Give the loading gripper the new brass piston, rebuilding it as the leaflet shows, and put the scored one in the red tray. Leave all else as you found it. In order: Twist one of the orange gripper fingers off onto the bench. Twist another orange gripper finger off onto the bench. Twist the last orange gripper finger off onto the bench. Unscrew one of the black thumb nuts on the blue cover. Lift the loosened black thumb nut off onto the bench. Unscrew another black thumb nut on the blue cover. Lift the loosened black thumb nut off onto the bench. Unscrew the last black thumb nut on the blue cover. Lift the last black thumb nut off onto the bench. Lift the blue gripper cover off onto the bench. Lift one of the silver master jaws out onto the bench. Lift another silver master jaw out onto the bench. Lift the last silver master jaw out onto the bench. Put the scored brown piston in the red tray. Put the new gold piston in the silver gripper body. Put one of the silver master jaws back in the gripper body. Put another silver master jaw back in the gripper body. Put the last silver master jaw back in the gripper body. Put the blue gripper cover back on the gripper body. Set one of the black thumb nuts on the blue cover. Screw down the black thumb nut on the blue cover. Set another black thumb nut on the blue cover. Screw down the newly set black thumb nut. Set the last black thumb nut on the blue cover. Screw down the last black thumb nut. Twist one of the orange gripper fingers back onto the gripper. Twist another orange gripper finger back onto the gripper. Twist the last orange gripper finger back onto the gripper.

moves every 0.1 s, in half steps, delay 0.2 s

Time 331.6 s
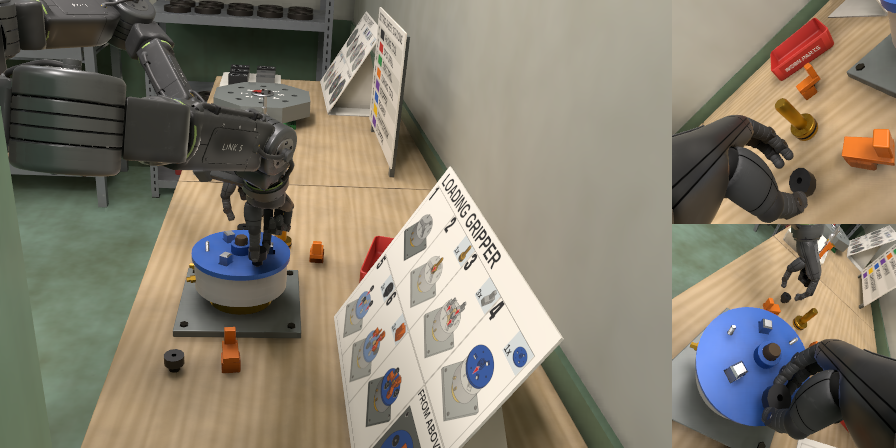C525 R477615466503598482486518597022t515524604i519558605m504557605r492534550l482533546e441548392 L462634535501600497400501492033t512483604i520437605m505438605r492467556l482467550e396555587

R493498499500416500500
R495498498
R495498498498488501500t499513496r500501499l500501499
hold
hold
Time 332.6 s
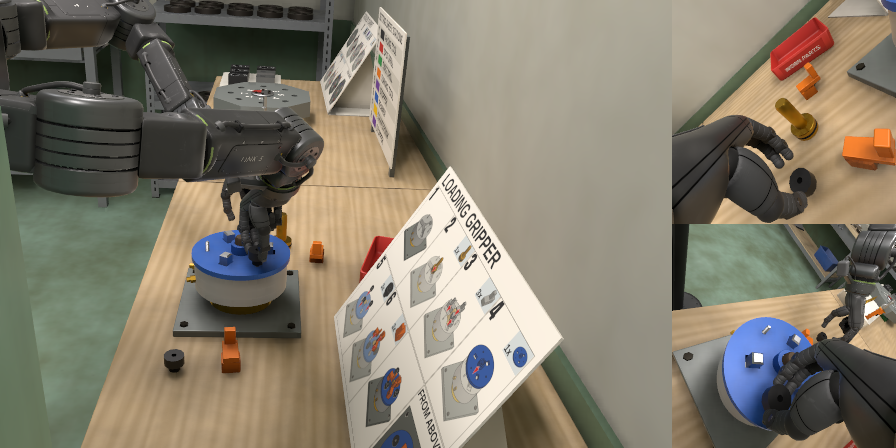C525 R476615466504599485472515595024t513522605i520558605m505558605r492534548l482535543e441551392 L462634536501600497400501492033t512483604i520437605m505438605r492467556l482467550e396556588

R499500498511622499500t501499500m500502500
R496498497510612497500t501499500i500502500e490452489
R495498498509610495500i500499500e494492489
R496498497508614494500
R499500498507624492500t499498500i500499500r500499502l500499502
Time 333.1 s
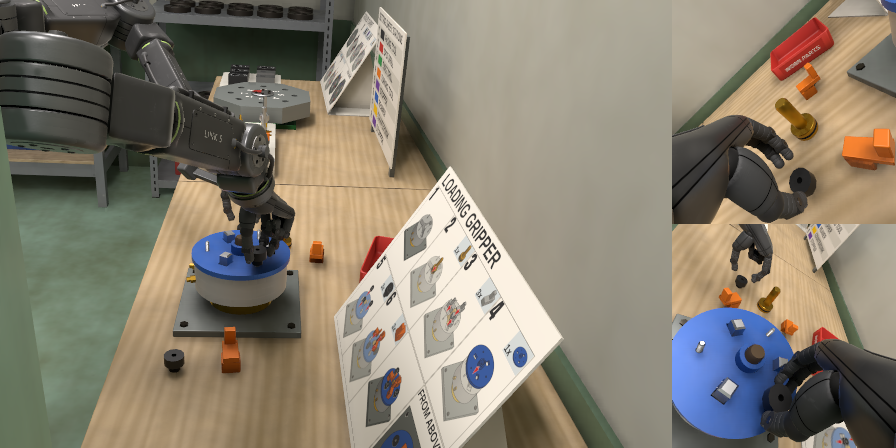C525 R476616466495600491552510585028t514520605i520561605m504560605r492534548l482535543e439539387 L462634536501600497400501492033t512483604i520437605m505438605r492467556l482467550e396556588

R499498498506634490500t498502500i500499500m501498500r500499508l501498507
R498500501503640489500t498505500i500496500m501495500e526506579
R498498501501636488500t499505500e526484606
R497498499497586490500t500502500i500501500m500499500
R496498497496524493500t502506499i500500499m500498499r500501500
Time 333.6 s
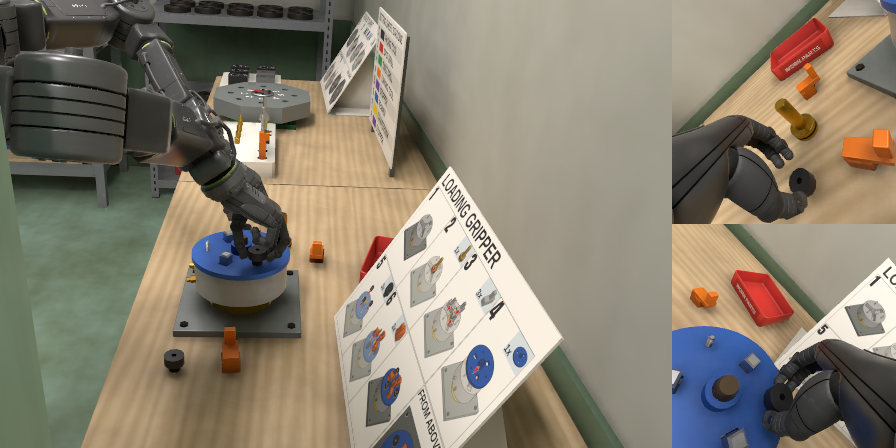C525 R476616466497600501600503497024t511521605i520558605m506558606r492533555l483533550e442542396 L462634535501600497400501492033t512483604i520437605m505438605r492467556l482467550e396556588

R498498496498454496500t503512497i500497499m500495498r500500498l500500498e492486477
R499498494499410498500t503513496i500495499m500494497
R499498494500384500500t501511497i500497500m500495498r500500497
R500498496500374500500t500512497i499497500m499495498l500500498e475482432
R501498497500382500500t498513496i499495499m499494498r500500498e479480452
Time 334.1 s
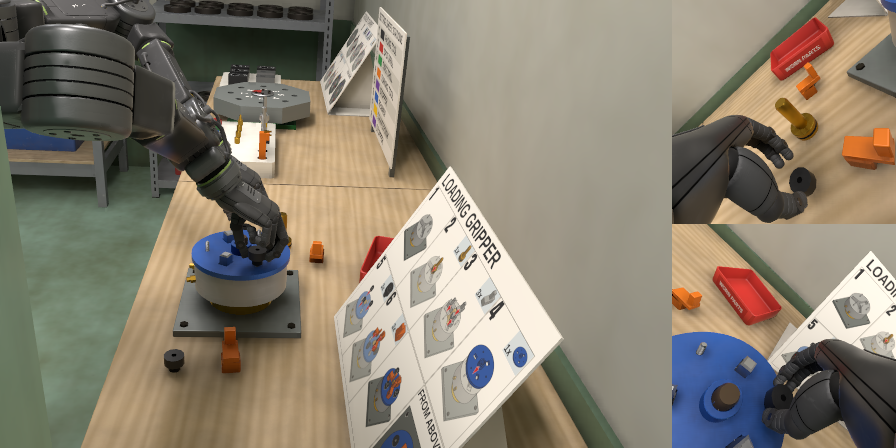C525 R476616466500600500597500523022t515523604i520558605m505557605r492534553l482533548e440539393 L462634535501600497400501492033t512483604i520437605m505438605r492467556l482467550e396556587

R499496498500392500500r500500498l501500498e486478473
R499496498502404499500t498514496i499493499m500492498r500500498l501500498e493484490
R502496499502412499500r499500498e498522483
R503496501504418498500r499500498l500500498e499570471
R502496499502418499500
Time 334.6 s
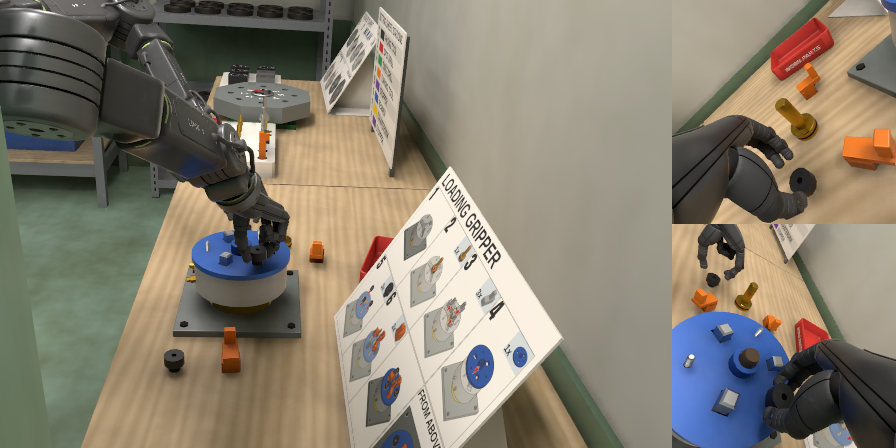C525 R476616466500600499552501586021t514524604i520557605m504557605r492534550l483533546e438536386 L462634536501600497400501492033t512483604i520437605m505438605r492467556l482467550e396556588

R501496497503404501500
R501496497503392501500t497515495m501494497r500501498l500501499
R500494500505414502500
R498492501504450503500
hold
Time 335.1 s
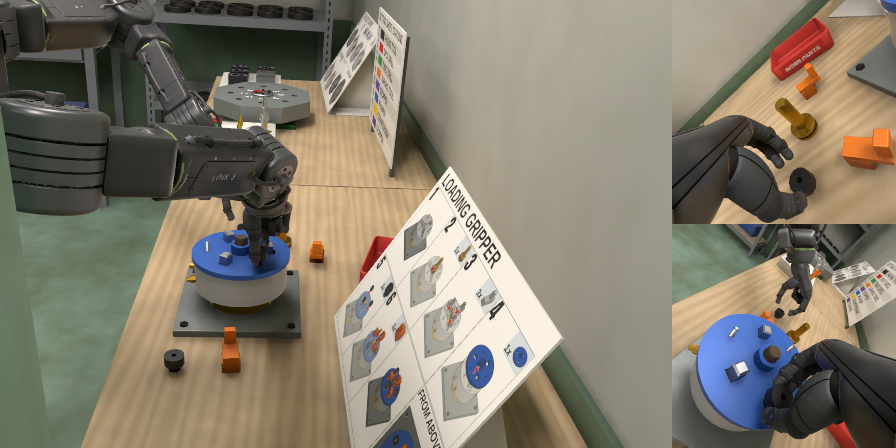C525 R477616465500600499486501599021t513524604i520557605m505557605r492534548l482534544e439555385 L462634536501600497400501492033t512483604i520437605m505438605r492467556l482467550e396556588

R497490499500496500500t499513496i499494498r500501499l500501499
hold
hold
Rt499509498i499496499m500494499r500501500
hold
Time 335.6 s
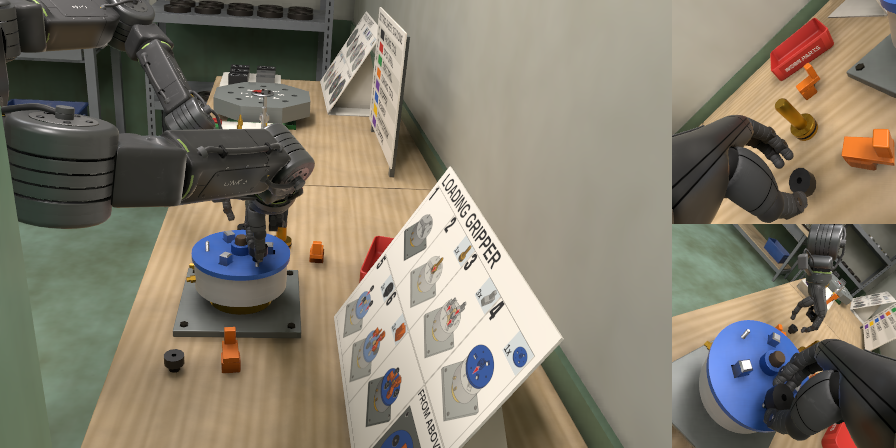C525 R476615466500600500479500598021t512523604i520557605m505557605r492535547l482535543e439555386 L462634536501600497400501492033t512483604i520437605m505438605r492467556l482467550e395556588

hold
R499478498500506500500m500494498 L499470489500514500500t500503500i500498500m500498500
R501462493502516499500 L500442475500528500500
R514472466501536497500 L505426441502542499500m500498500e517462493
R525500435501554497500 L508430408502548499500e542458476
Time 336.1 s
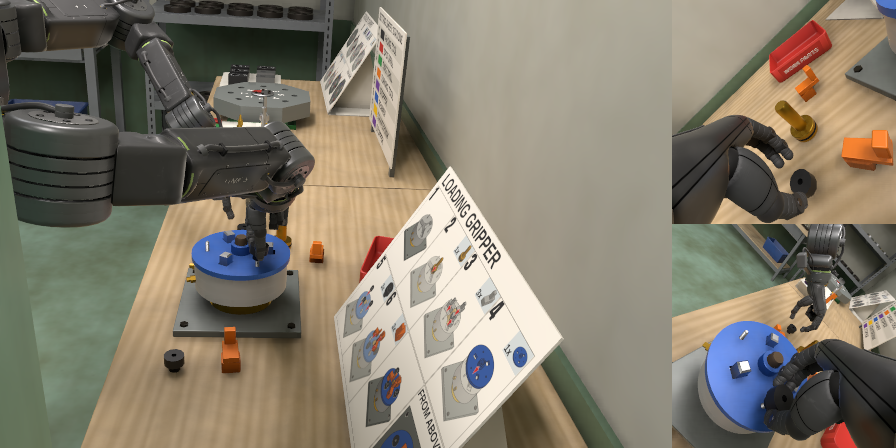C525 R477613466500600500480500598022t511523604i520557605m505558606r492536547l482535543e439555386 L463632535501600497400500496035t512485604i520437605m505437605r492467556l482467550e395556588

R537530406499568498500 L511440383502552499500
R544548395500574496500t502512497m500493497 L513446374502552499500
R541564402500576496500t502513497i499495499 L514448371502552499500
R535574416500578496500t502515496m500492497e480490470 L513450374502552499500e575458436
R525590440498578496500i499494498e499490498 L511450375500552500500
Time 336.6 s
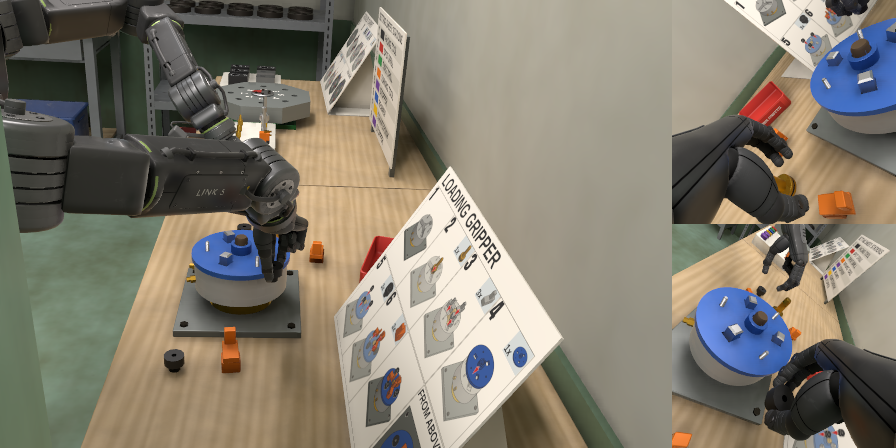C525 R484616450502600499524500597022t511523604i520557605m505558606r492536547l482535543e434551375 L465619514500600499405501532038t512486604i520436605m505435605r492467556l482467550e403548583

R515596460498572496500t501514496e509506513 L512450376500552500500
R506590481500554496500e512528519 L511454375500554500500
R500574496500532496500e507544512 L511466379502556499500
R498552501 L507494406502550499500
R496536502499506498500t501511497i499496499m500494498 L505524441499542498500
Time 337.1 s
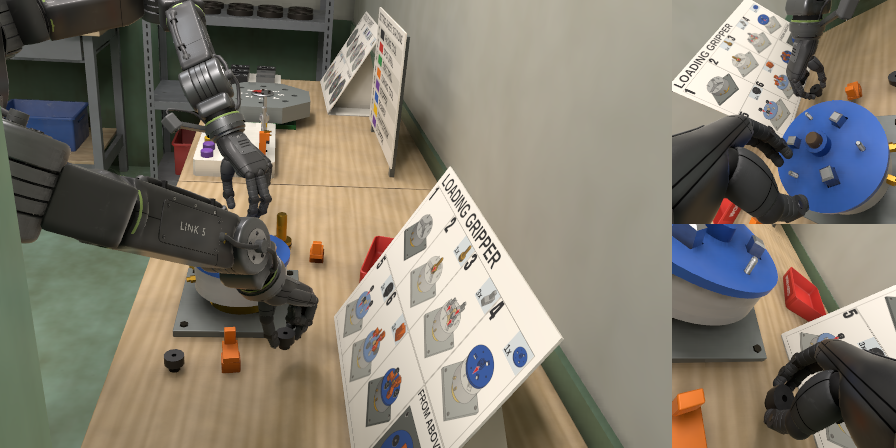C525 R489637439503600498570499572021t512523604i520556605m505558605r492536547l482535543e432554373 L468608484500600500428500569038t512486604i520436605m505435605r492467556l482467550e421537564

R496518502t500504499i500499499m500498499 L500530475497526499500
Rt500499500i500501500m500501500 L499518494497514499500
R496500502t500499500i500501500
Rt500498500i500502500m500502500
Rt500498500i500503500m500502500
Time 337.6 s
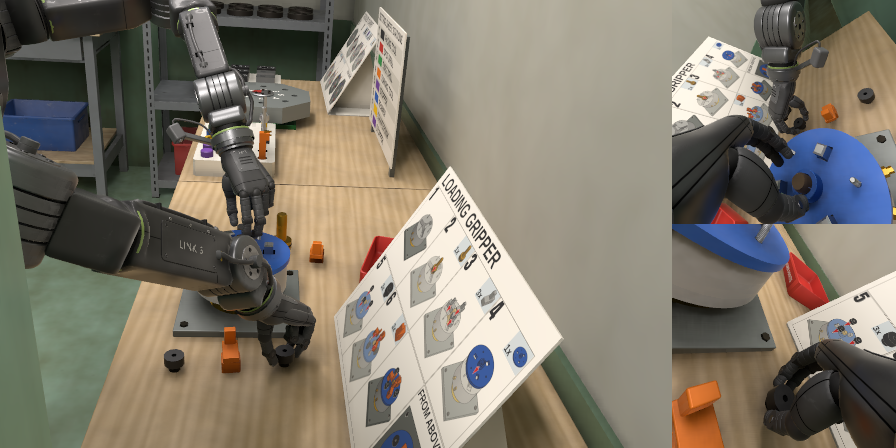C525 R489641439504600497572499570024t512522605i520557604m505559605r492536547l482535543e432558373 L469611476500600500443500582038t512486604i520436605m505435605r492467556l482467550e425538558

Rt500496500i500504500m500505500
Rt500496500m500503500r500500501l500500501
Rt501496500i500501501r500500503l500499503
Rt501498500i500501501r500499503
Rr500498505l501498504
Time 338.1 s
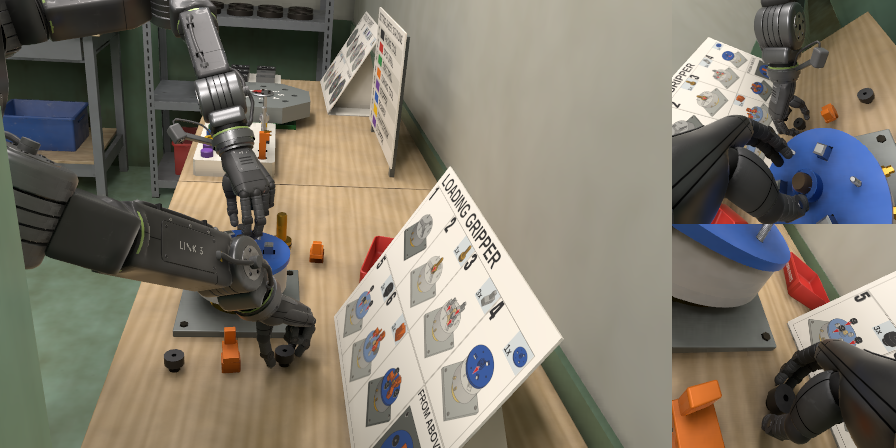C525 R489641439504600497571499570032t512518605i520561605m505563605r492536548l482535543e432558373 L469611476500600500443500582038t512486604i520436605m505435605r492467556l482467550e425539558

Rr500499504l500500503
L496500502
R496498502r500500502l500500501
Rr500500502l500500501
Rl501499502
Rl500500501
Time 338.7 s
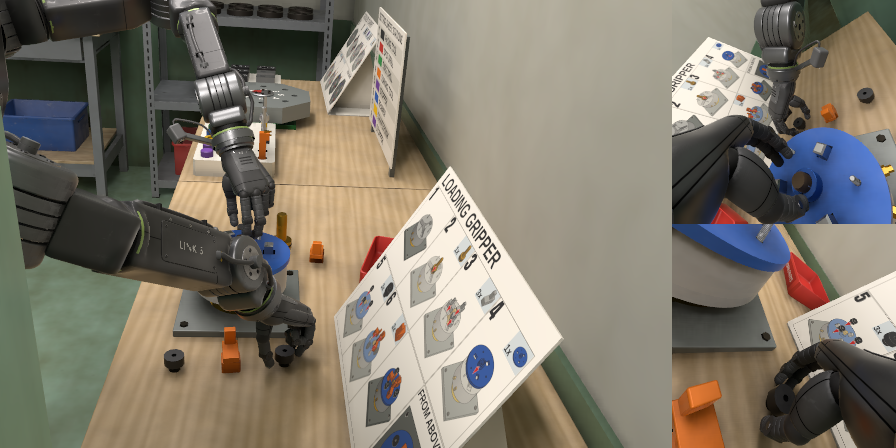C525 R489641439504600497571499570034t512516605i520562605m505563605r492534555l482534549e432558373 L469611477500600500443500582038t512486604i520436605m505435605r492467556l482467550e425539558

hold
Rl500500501
R496492502 L496510500e506500495
R496478502 L496530500
R498468501 L496542500501500502500t500494500i500505500m500506500
R498464501 L496542502t501489500i500510500m500510500
R498468501 L498528501t501494500i500502500m500503500r500500499l500500499
Lt500501500i500501500m500501500r499500500
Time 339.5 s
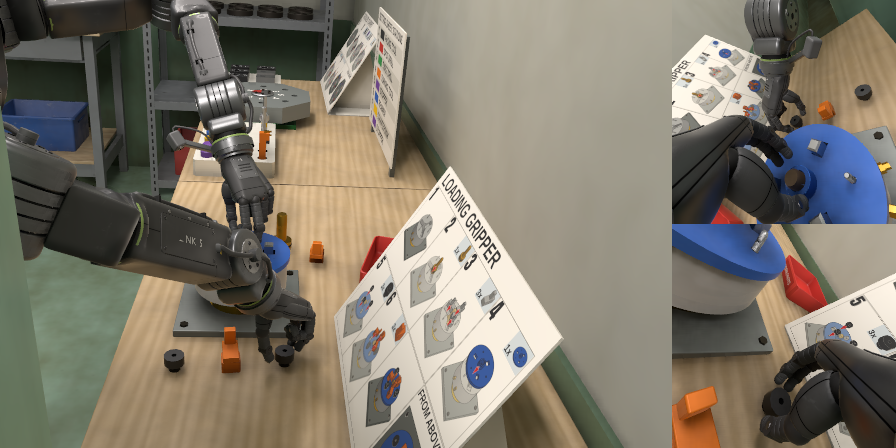C525 R489638439504600497571499570034t512516605i520562605m505563605r492534555l482533550e432554373 L469616476499600500443500582033t512484604i520438605m505438605r492467556l482467550e427541557

Lt500495499i499503499m500504498r500500499
R496496502 Lt501487497i499508498m500508497r500500498l501500498
Lt502479494i499511497m500511496
Lr500500497l501500498
Lt501480494l501500498
Lt500487497i499506499m499507498r500500498
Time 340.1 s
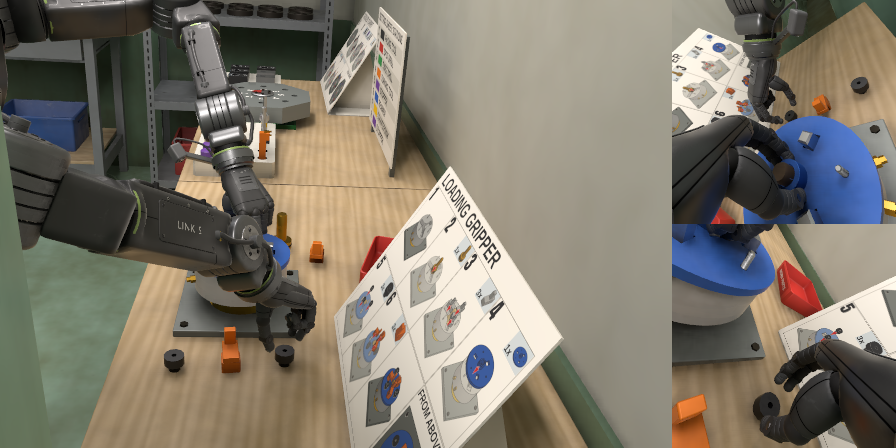C525 R489635439504600497571499570034t512516605i520562605m505563605r492534555l482533550e432553372 L469619476499600500443499582025t513480604i520442605m506442605r492467553l483467548e427542556

L498494501r500500498l500500498
L498484501r500500498l500500498
L498472501m500507498r500500498
L496456500t500485496i499508498m500508498r500500498l500500498
L496448500t500482495i499509498m500509497r500499498
L496442500t500480494m500510496l500499499
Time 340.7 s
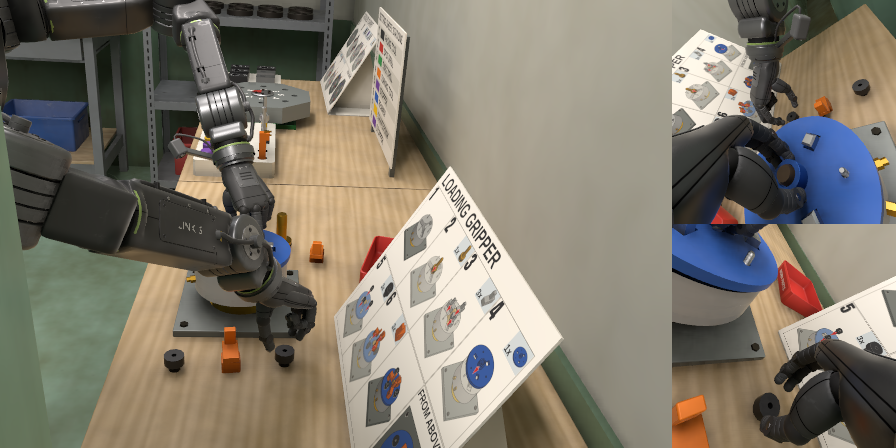C525 R489635439504600497571499570034t512516605i520562605m505563605r492534555l482533550e432553372 L469616476499600500443499582025t513480604i520442605m505442605r492467550l482467545e426541557

L498452501
Lt502479494i499510497m500512496r499499499e497484499
Ll500499499
hold
L497496499
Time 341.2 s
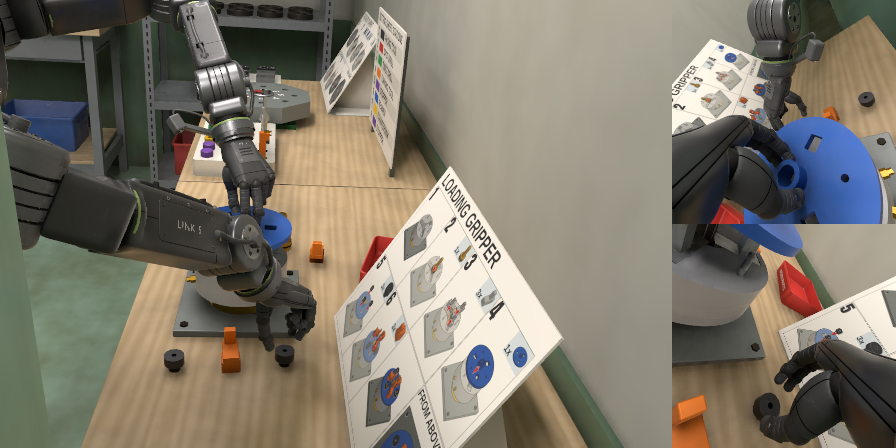C525 R488635439504600497571499570034t512516605i520562605m505563605r492534555l482533550e432553372 L469608477499600500443499582025t512480604i520443605m505442605r492466548l482466544e425536558

Lr500499499
hold
Ri500501500
Rt500497501i499504501m500496498
Rt500489501i498513501m499485489
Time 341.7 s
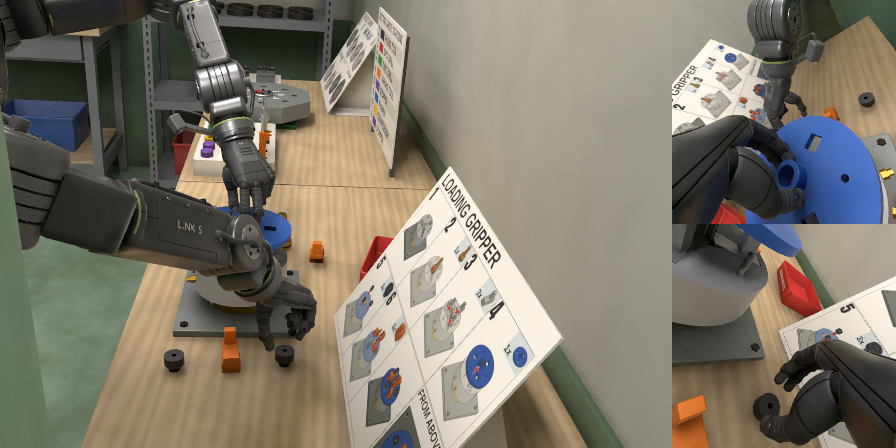C525 R489635439504600497571499570034t512516605i520562605m505563605r492534555l482533550e432553372 L469608476499600500443499582025t512480604i520443605m506442606r491465547l482465543e425536558

Rt500480500i496521500m499475473
Rt500477498i495522497m500479465
Ri495514497m501489469
Rm501497486
Rm500499494
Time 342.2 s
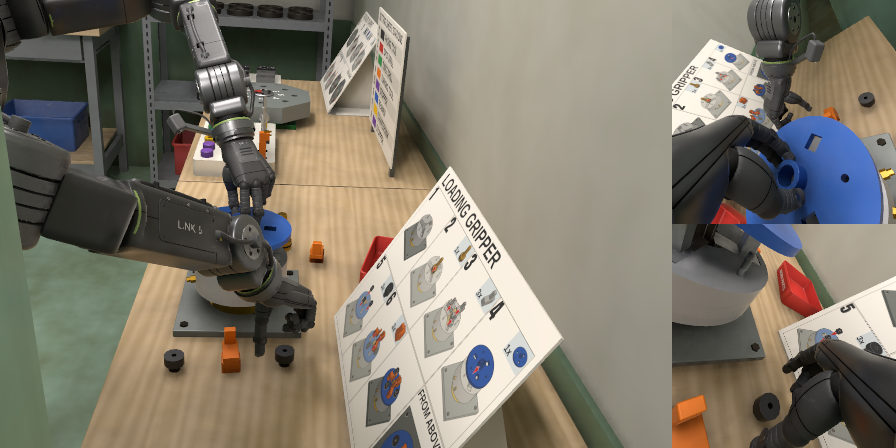C525 R489635439504600497571499570054t512495605i515585605m505538574r492534555l482533550e432553372 L469608476499600500443499582025t512480604i520443605m506442606r491465547l482465543e425536558

Rm500500497
R498496501t500506501i499493501 L497496504
R496476502500490500500t500512501i499488501 L504486520499490498500t504479494r500499500
R497450506500478500500t500515501i499485501e501462502 L513476543501480497500e490496512
R492422520499460503500t500512500i500487500e500460500 L527482574501470497500e474490536
R488406538499448503500t500511500i500487500 L538496602502464499500e468500546
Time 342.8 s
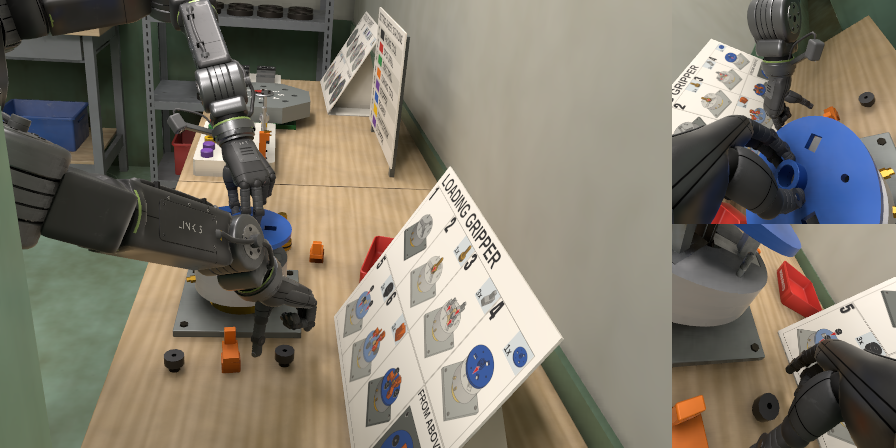C525 R489633439504600498569499572047t512498605i512579605m505537563r492534555l482533550e432550372 L470607478500600500441500581025t513480604i520443605m506442606r491464547l482465543e424535560

R481410562502438504500t500513500i500488500 L544508619500462500500e463506551
R477424585502434504500t500512500i500489500 L548514626502460499500e464512548
R472446601502436504500t500509500i500495500 L550514625502460499500e468516542
R469466609502442504500t500498500 L550514625502460499500e471514535
R468478612502446504500t500505499i501491499m500500499l500500499 L550514625502460499500t501479493m499511496e475512529
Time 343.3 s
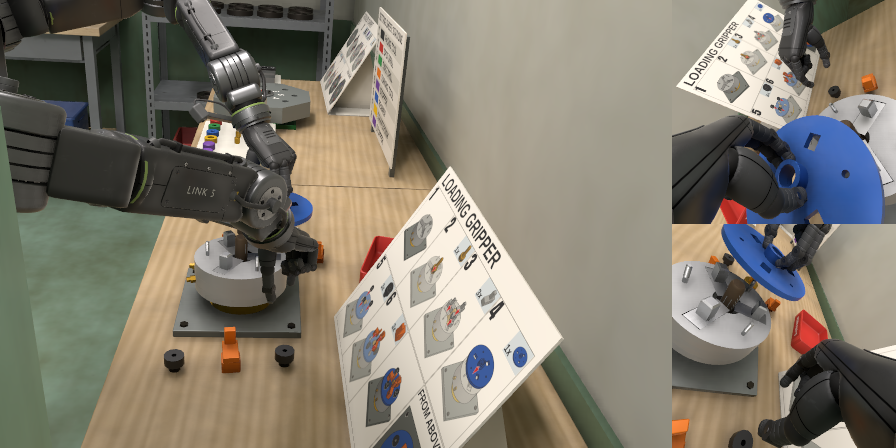C525 R486616451503600499535500593020t512516605i512561605m505537562r492534555l482533550e434547376 L479608500500600501422500562024t514480604i520443605m506443605r492464547l482465543e416536570

R467486610502450504500t500502500i500498500m499500500 L547514624501460497500e477514526
R472488594502458504500t501508499i501493499m500500499 L549514623501460497500e484514517
R477492573501468502500t500501500i500503500m500500501l501500500 L548514622502462499500
R487494543501480502500 L548516622502460499500
L549520619504460498500
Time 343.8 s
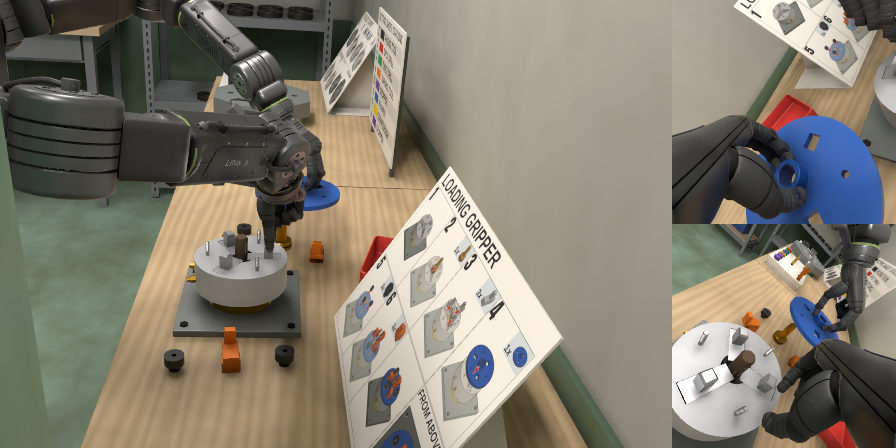C525 R480612472500600500501500600013t513521604i513556605m505537562r492534555l482533550e441550390 L489611525500600501408500539024t514480604i520443605m505442606r492464547l482465543e412539576

L544538610504456498500
L540560597504454498500e519550488
R496498497 L529586573503452496500t500479494
L521604548503456496500
L509600522503466496500
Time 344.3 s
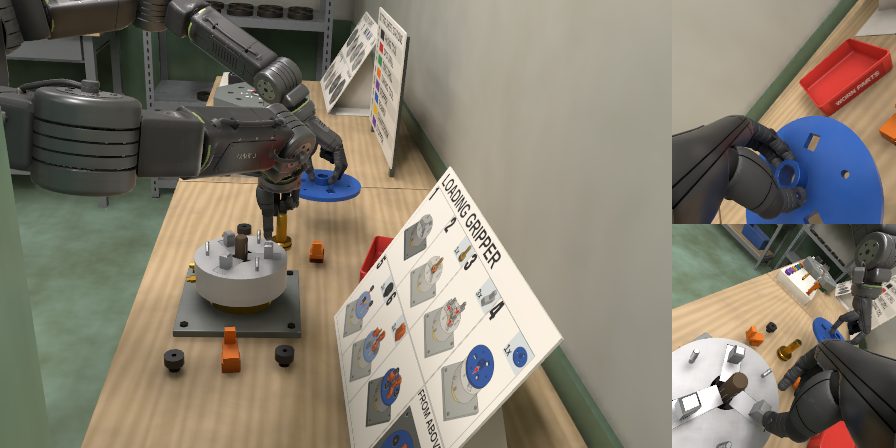C525 R479611478499600500492500600015t513521604i513559605m505537563r492534555l483533550e442551395 L501620552500600502400499505024t514480604i520443605m505442606r492464547l482465543e412547576

L503582505501480497500
L498556496501490497500
L497536495t501483495i499508498m500509496
L497518495t500493499i500503500m500504499
Lt500501500i500499500m500499500
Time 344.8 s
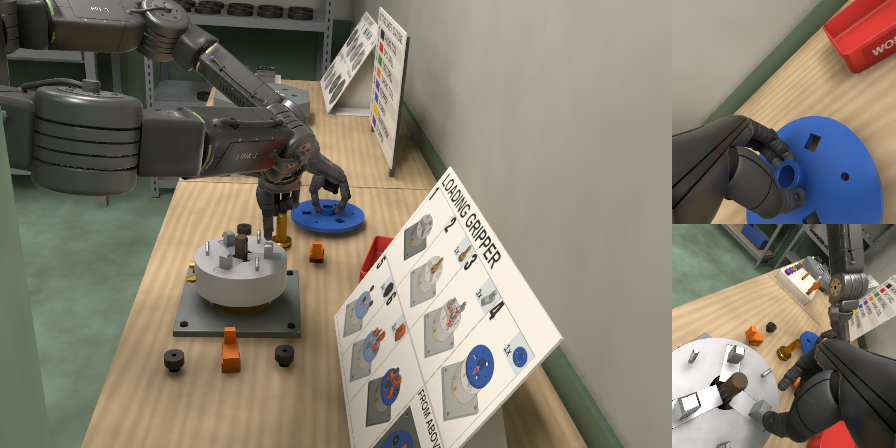C525 R479611478499600500492500600015t513521604i513559605m505537563r492534555l483533550e442551395 L503639557500600502401501485024t512480604i520443605m505442606r492464547l482465543e416558571

Lt500501500i500499500m500499500
Lt500502500i500498500m500498500
Lt500502500i500498500m500498500
Lt500505500i500495500m500495500r500500501l500500501
L496496497t501505500r500502503l500500502
Li499496500m500497499r500501503l500501502
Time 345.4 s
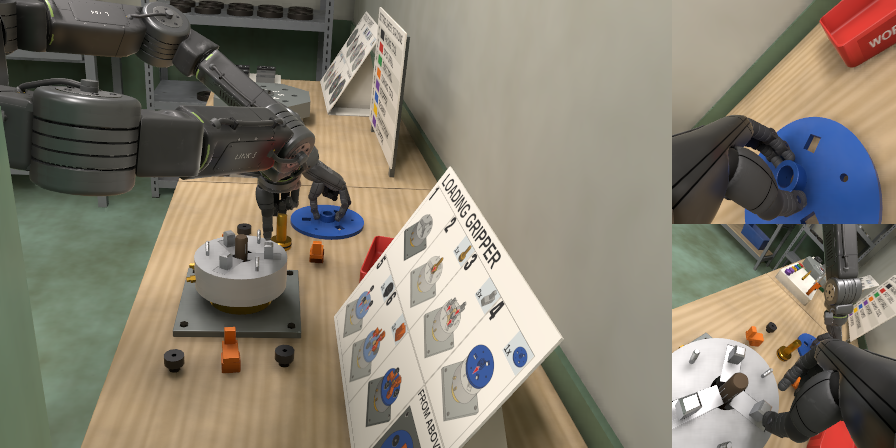C525 R479611478499600500492500600015t513521604i513559605m505537563r492534555l483533550e442551395 L503641557501600503401501485030t512482605i521441605m505439606r492464547l482465543e416559571

Lt501502500r500502505l501502505
Lt500499500r500500504l500501503
Lt500499500
Lr500500502l500500501
R498500496 L497498495r500500502l500500501
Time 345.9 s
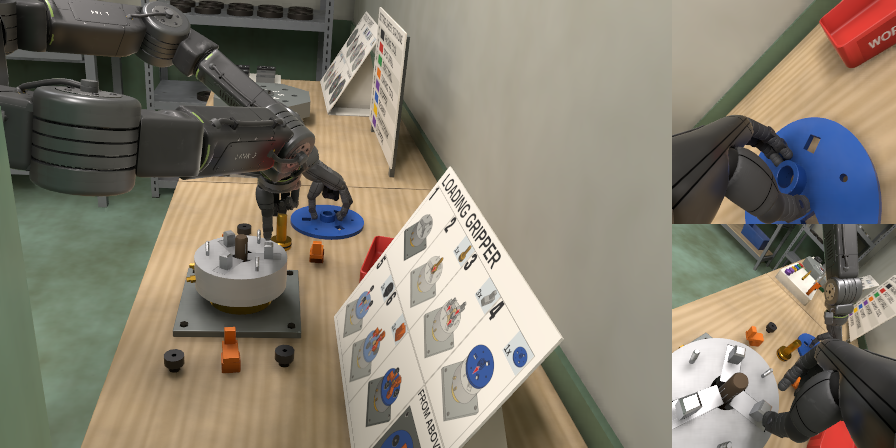C525 R479611478499600500492500600015t513521604i513559605m505537563r492534555l483533550e442551395 L503641557501600503401501485039t513487605i520436605m505435605r492466552l482467547e416559571

hold
Lr500500501l500500501
Ll501500501
Lr500501501
Ll501500501
R499508498 L497492499
R499528498501500497500 L497480499e504484498
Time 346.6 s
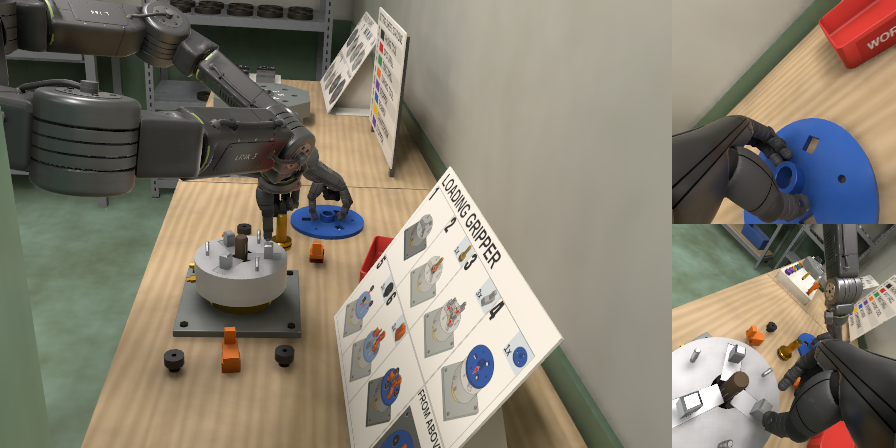C525 R479611477499600500492500600015t513521604i513559605m505537563r492534555l483533550e442551395 L503641557501600503401501485038t513486605i520436605m505435605r492466555l482467549e416559571

R499544498t500505500i500497500 L497468499
R496546497t500510500i500491500 L497460499
R496532497t500504500i500495500 L496464497
R497516499t500505499i500495499m500500499
Rt500502500i500498500
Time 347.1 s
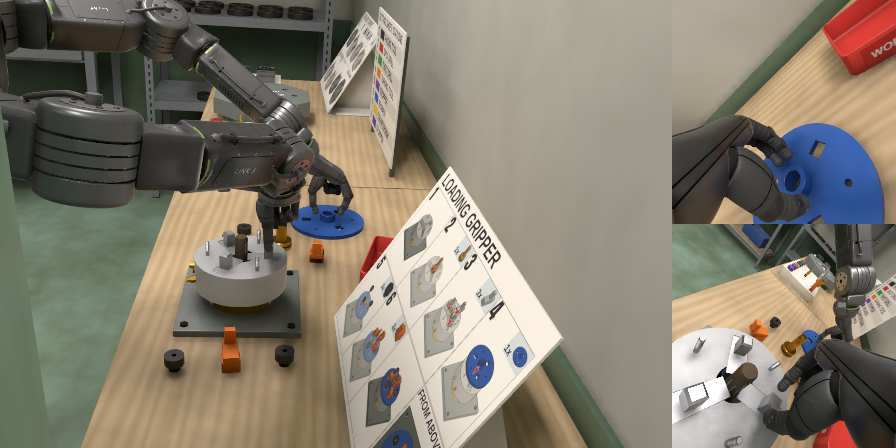C525 R479618477500600500492500600007t513526604i513554605m505537563r492534555l483533550e442556395 L503636557501600503401501485038t513486605i520436605m505435605r492466556l482467550e416555572

Rt500503500i500497500
Rt500501500i500501500
Rt501505498i501496498m500500499r500500499l500500499
Rt501510497i501492497m500500497r500500497l500500498 L497498499
Rt501510496i501491497
R496494497i501491498m500500497l500500498
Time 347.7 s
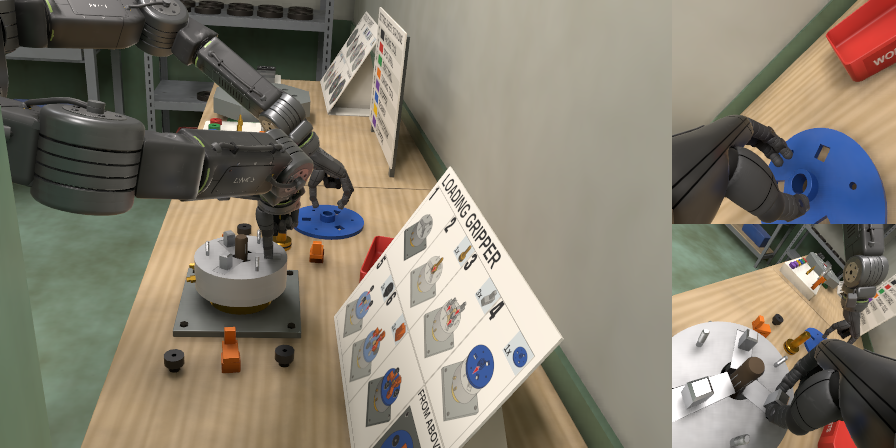C525 R479620477501600500492500600003t513528604i513551604m505537561r492534554l482533549e442556396 L503634557501600503401501485038t513486605i520436605m505435605r492466556l482467550e416554572

R496484497t501510497m500500497r500500498l500500498
R496470497i502491497r500500498
R499456498i502490496m500500497r500500498l500500498
R499454498t501510497i502489496r500500498
R497468499
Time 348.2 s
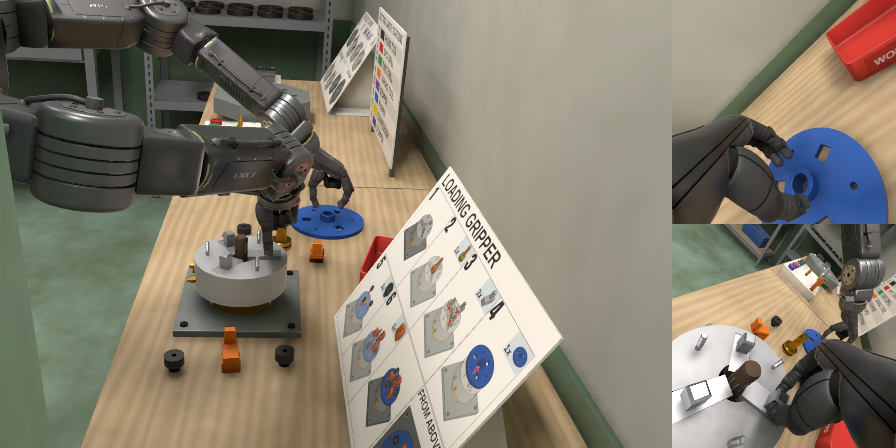C525 R479616477501600500492500600003t513529604i514551605m505537557r492534551l482533546e442554395 L503634557501600503401501485038t513486605i520436605m505435605r492466556l482467550e416554572

Ri501490497m500500498r500500498l500501498
hold
hold
Rm500501499r499501499l500501499
Li500499500
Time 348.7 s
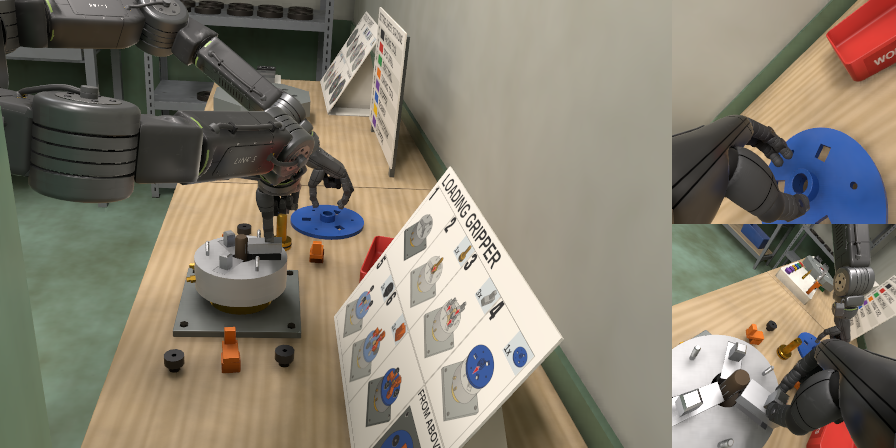C525 R479612477501600500492500600003t513529604i513551605m505537554r492534548l482534544e442553394 L503634557501600503401501485038t513486605i520436605m505435605r492466556l482467550e416554572

Lt500505501i499493501m500508496
Lt500513501i497485501m499519485
Rr500501499 Lt500520499i495479499m500526470
Lt500519498i495482498m500520466
Lt500513498i496490498m501509473
hold
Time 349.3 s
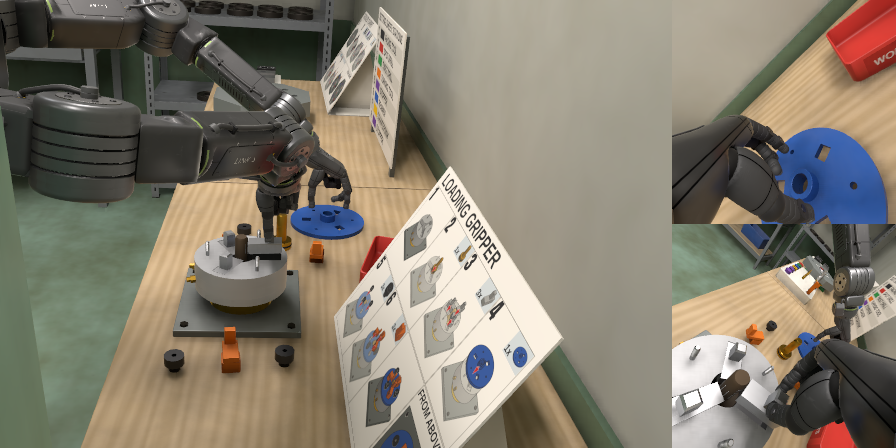C525 R479612477501600500492500600003t513529604i513551605m505538553r491535547l482535543e442553394 L503634557501600503401501485047t513497606i517421606m504454590r492466556l482467550e416554572

Lm500500494
hold
R497484499500502500500 L495486494500502500500t500496501i499509501
R499456498500506500500e501472497 L492460484500508500500t500490501i499515501
R498422496501510502500 L482442462500514500500t500488501i500515501
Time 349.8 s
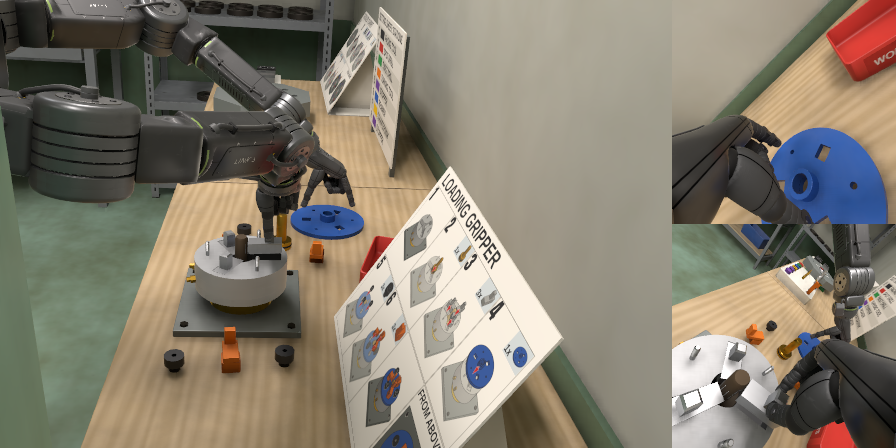C525 R479612477501600500492500600003t513529604i513551605m505538553r491536547l482535543e442552394 L503634557501600503401501485060t513510603i513412604m505463563r492466556l482467550e415554572

R497392490501516502500 L467440429500518500500t500487500i500512500
R496378480501518502500e487430475 L454452400500520500500t500489500i500513500
R499378460501522502500 L448464383499520503500t500488500i500512500e503476496
R501392436502524504500 L447470377499520503500t500488500i500507500e509482491
R501414411502526504500 L447472377499522503500t500490500i500505500e513482486
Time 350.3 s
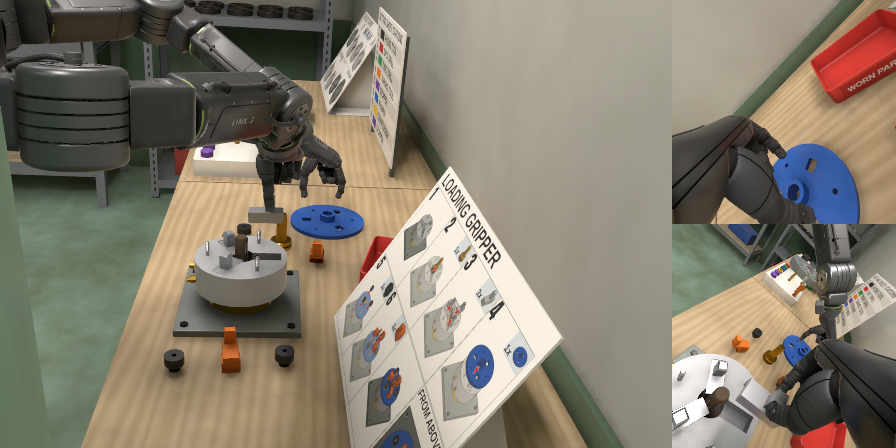C525 R479596476500600501500499600003t513529604i513551605m505538553r491536547l482535543e441543391 L498625547501600503400501495034t513495605i512432605m505463562r492466556l482467550e413549575

R500444389502526504500 L447472377498522501500t500502500i500502500e518486482
R500474376501524502500 L447472377498522501500t500498499i501509499m500500499r500500499e520484478
R500500371501522502500 L447474377498520501500t500497500i500502500m501500500r500499500e527488470
R502520370501520502500 L445474378498520501500t500496500i500502500e531486464
R501536373501518502500 L447474377498520501500t500492499i500505499m500500499r500500499l500500499
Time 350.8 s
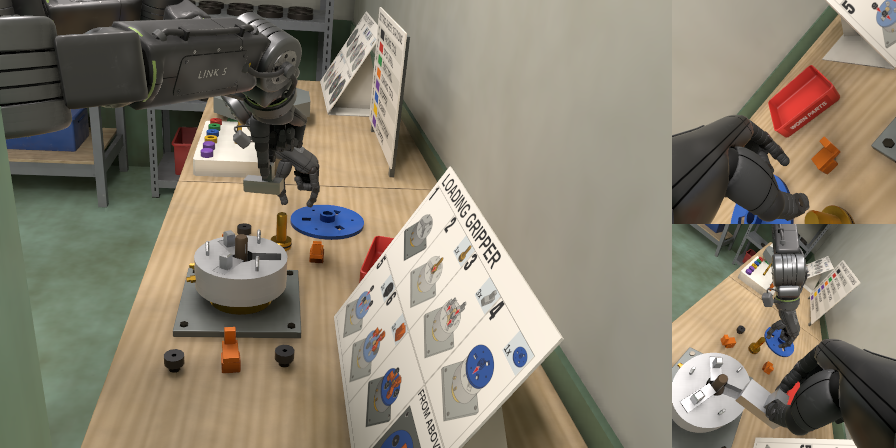C525 R480580458499600502519498598003t513529604i513551605m505538553r491536547l482535543e432533375 L487619521501600502401501511021t513486605i513441605m505463562r492467556l482467550e415545573

R502550379502520504500 L447474378498522501500t500498500i500499500m500500501r500501500l500500501
R500562389499520503500 L447474378498522501500
R500578401499522503500 L447474381498522501500m500500501l500500501e539488441
R500592414499522503500 L447474381498522501500e540486434
R498606431501522502500 L447472381498520501500r500499500e539484428
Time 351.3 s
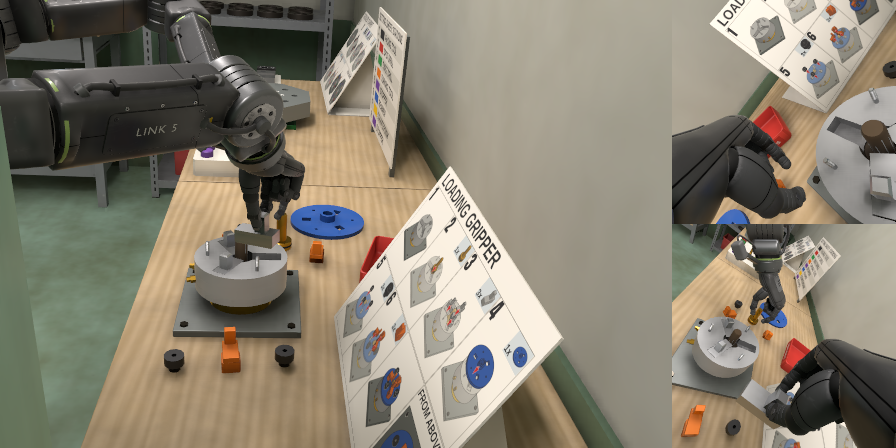C525 R481588431498600504534497594003t513529604i513551605m505538553r491536547l482535543e419540358 L476613494501600501403501526013t513479604i513444605m506464562r492467555l482467550e422542564

R497616447501522502500 L451484395498520501500
R498622465501522502500e495538496 L462502418498518501500
R499622480501520502500e505536504 L474514450498514501500
R498620492500518500500e513536511 L486514478
R496610500500516500500
